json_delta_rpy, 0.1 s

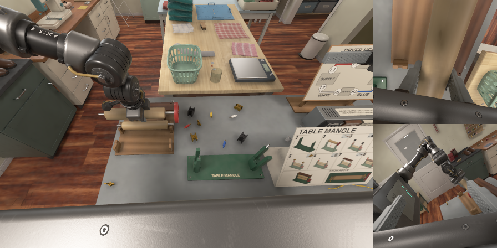R 325 -301 544, 14 99 -7, 94 -16 -31, 110. L 494 157 223, 31 -1 -95, 95 -1 31, 45. Base. Camera 121 -3 692, 56 -3 -83, -5 -100 0

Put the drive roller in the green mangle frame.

{"left": {"grip": 0.32}, "base": {"forward": -3.1, "left": 0.0, "turn_left": -0.7}}
